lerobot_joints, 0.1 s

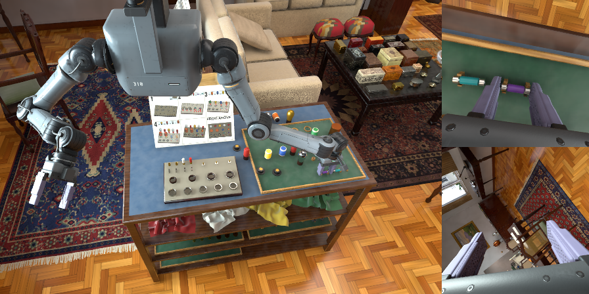R joints 12 52 -24 135 -12 -79 -1, 525 -291 1206, 85 -22 -47, -37 38 -85, 94. L joints 10 22 76 62 43 -83 71, 131 740 849, 0 0 -100, 18 -98 0, 46. Torso joints 576. Base. Camera 1020 235 2030, -66 0 -75, 0 100 0
{"right_j1.pos": 12.0, "right_j2.pos": 51.9, "right_j3.pos": -23.7, "right_j4.pos": 134.7, "right_j5.pos": -12.1, "right_j6.pos": -79.0, "right_j7.pos": -1.3, "right_grip.pos": 100, "left_j1.pos": 10.2, "left_j2.pos": 21.8, "left_j3.pos": 76.1, "left_j4.pos": 61.6, "left_j5.pos": 42.6, "left_j6.pos": -83.2, "left_j7.pos": 70.7, "left_grip.pos": 48, "t1.pos": 576.4, "forward.pos": 0.0, "left.pos": 0.0, "turn_left.pos": 0.0}

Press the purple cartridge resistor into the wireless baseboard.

{"right_j1.pos": 12.1, "right_j2.pos": 52.0, "right_j3.pos": -23.8, "right_j4.pos": 134.7, "right_j5.pos": -12.1, "right_j6.pos": -79.0, "right_j7.pos": -1.2, "right_grip.pos": 100, "left_j1.pos": 10.2, "left_j2.pos": 21.8, "left_j3.pos": 76.1, "left_j4.pos": 61.7, "left_j5.pos": 42.6, "left_j6.pos": -83.2, "left_j7.pos": 70.7, "left_grip.pos": 40, "t1.pos": 576.4, "forward.pos": 0.0, "left.pos": 0.0, "turn_left.pos": 0.0}
